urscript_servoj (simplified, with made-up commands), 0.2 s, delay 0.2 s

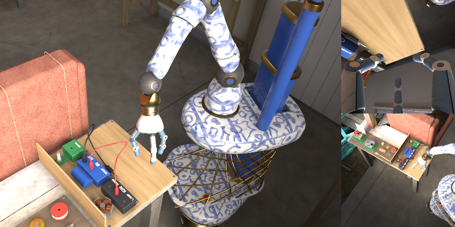R joints 22 22 46 121 11 32 -133, 430 224 822, 4 42 -91, -82 54 21, 74, tips 0 -45 147, 39 23 147, -39 23 147. Torso joints 389. Camera 704 959 1787, -29 -66 -70, -95 30 11
servoj([0.3756, 0.3909, 0.8102, 2.1033, 0.1998, 0.5647, -2.3130])
rq_move(121)
set_thumb([0.000, -0.045, 0.147])
set_index([0.039, 0.023, 0.147])
set_middle([-0.039, 0.023, 0.147])
set_torso([0.389])

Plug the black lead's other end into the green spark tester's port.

servoj([0.5193, 0.5511, 0.7574, 1.9937, 0.3347, 0.6214, -2.3987])
set_torso([0.390])
